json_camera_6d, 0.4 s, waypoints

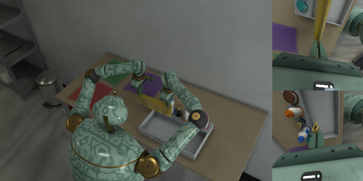R 192 81 1546, 8 71 70, -57 61 -55, 5. L 25 10 1639, 8 71 70, -58 60 -55, 6. Base. Camera 1379, -8 -71 -70
{"right": {"position": [0.192, 0.081, 1.546], "rotation": [0.817, 0.359, -0.452, -0.572, 0.611, -0.548], "gripper": 0.005}, "left": {"position": [0.025, 0.010, 1.639], "rotation": [0.813, 0.360, -0.457, -0.577, 0.602, -0.552], "gripper": 0.006}, "base": [0.000, 0.000, 0.000]}

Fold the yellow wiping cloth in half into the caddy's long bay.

{"right": {"position": [0.192, 0.081, 1.546], "rotation": [0.817, 0.356, -0.454, -0.571, 0.611, -0.548], "gripper": 0.000}, "left": {"position": [0.024, 0.009, 1.640], "rotation": [0.814, 0.361, -0.455, -0.576, 0.602, -0.553], "gripper": 0.005}, "base": [-0.002, -0.098, 0.002]}
